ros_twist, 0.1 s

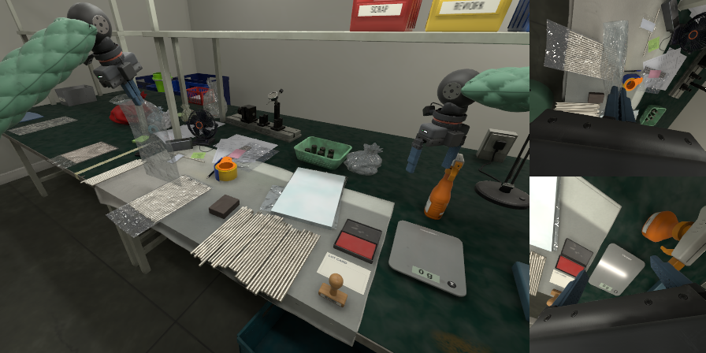R 636 -606 218, 0 0 -100, 0 -100 0, 110. L 969 193 363, 27 -22 -94, 72 -60 35, 2. Camera 150 -23 547, 84 -18 -52, -22 -98 0

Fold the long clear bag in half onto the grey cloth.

right_twist: {linear: {x: -0.001, y: -0.001, z: 0.000}, angular: {x: 0.00, y: 0.00, z: 0.00}}
right_gripper: {position: 0.110}
left_twist: {linear: {x: 0.144, y: 0.185, z: -0.015}, angular: {x: 0.00, y: 0.00, z: 0.00}}
left_gripper: {position: 0.000}
